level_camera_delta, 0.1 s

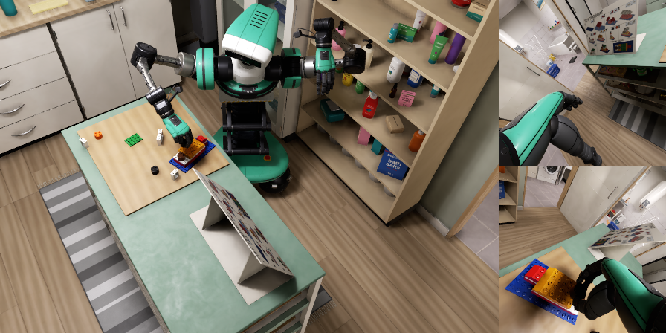R -249 1298 1179, -1 100 0, 78 1 -63, 24, tips 15 26 124, 24 65 125, 6 65 125, -10 43 56, -22 42 51. L 290 1136 1359, 0 100 -1, -6 1 100, 96, tips 15 12 123, 21 -106 124, 4 -106 125, -13 -107 122, -28 -104 102. Base. Camera 1412, 1 78 63, 100 -1 0

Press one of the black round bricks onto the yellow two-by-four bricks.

R507508499500496499485t502522493i498488496m500490496r500500500l500500500 L499500500500500500500t500500500
